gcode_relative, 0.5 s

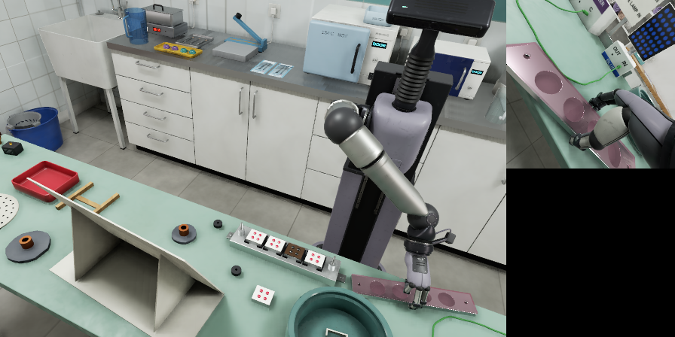R 442 149 13, 0 0 -100, 97 26 0, 49, tips 12 6 105, 20 68 106, 5 68 105, -8 36 47. Base. Camera 1072 -44 765, -74 -30 -61, -42 91 5

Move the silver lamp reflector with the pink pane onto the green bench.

G91 G1 X0.0 Y-1.0 Z22.5 A0.0 B0.0 C0.0 S60.4
M100 (thumb) -0.3 -24.4 2.0
M100 (index) 0.9 16.6 0.8
M100 (middle) 0.3 16.0 2.0
